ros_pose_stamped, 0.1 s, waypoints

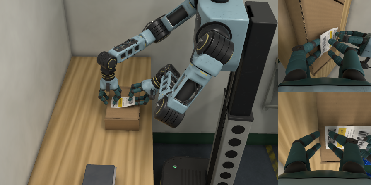R 482 24 84, -1 0 -100, -100 -10 1, 20, tips 19 -18 131, 19 17 130, -19 18 130, -19 -19 131. L 374 14 94, 75 8 -66, 66 7 75, 17, tips 19 17 131, 19 -16 131, -19 -18 131, -19 17 131. Base. Camera 206 1138 1045, 10 -77 -63, -99 -12 0
right_pose: {position: {x: 0.4822, y: 0.0236, z: 0.0843}, orientation: {x: 0.741, y: -0.671, z: -0.004, w: 0.004}}
right_gripper: {position: 0.0195}
right_thumb: {thumb_x: 0.0187, thumb_y: -0.0183, thumb_z: 0.1307}
right_index: {index_x: 0.0186, index_y: 0.0174, index_z: 0.1303}
right_middle: {middle_x: -0.0186, middle_y: 0.0177, middle_z: 0.1304}
right_ring: {ring_x: -0.0186, ring_y: -0.0186, ring_z: 0.1310}
left_pose: {position: {x: 0.3741, y: 0.0137, z: 0.0944}, orientation: {x: 0.608, y: 0.679, z: 0.307, w: 0.275}}
left_gripper: {position: 0.0170}
left_thumb: {thumb_x: 0.0188, thumb_y: 0.0169, thumb_z: 0.1309}
left_index: {index_x: 0.0186, index_y: -0.0163, index_z: 0.1307}
left_middle: {middle_x: -0.0186, middle_y: -0.0178, middle_z: 0.1312}
left_ring: {ring_x: -0.0186, ring_y: 0.0168, ring_z: 0.1314}
base: {forward: 0.0000, left: 0.0000, turn_left: 0.000}

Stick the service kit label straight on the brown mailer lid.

right_pose: {position: {x: 0.4820, y: 0.0227, z: 0.0773}, orientation: {x: 0.743, y: -0.670, z: 0.001, w: 0.001}}
right_gripper: {position: 0.0263}
right_thumb: {thumb_x: 0.0188, thumb_y: -0.0184, thumb_z: 0.1306}
right_index: {index_x: 0.0186, index_y: 0.0245, index_z: 0.1333}
right_middle: {middle_x: -0.0186, middle_y: 0.0217, middle_z: 0.1323}
right_ring: {ring_x: -0.0186, ring_y: -0.0187, ring_z: 0.1310}
left_pose: {position: {x: 0.3721, y: 0.0123, z: 0.0941}, orientation: {x: 0.627, y: 0.695, z: 0.260, w: 0.237}}
left_gripper: {position: 0.0162}
left_thumb: {thumb_x: 0.0188, thumb_y: 0.0160, thumb_z: 0.1317}
left_index: {index_x: 0.0186, index_y: -0.0160, index_z: 0.1308}
left_middle: {middle_x: -0.0186, middle_y: -0.0173, middle_z: 0.1312}
base: {forward: 0.0005, left: -0.0001, turn_left: 0.001}
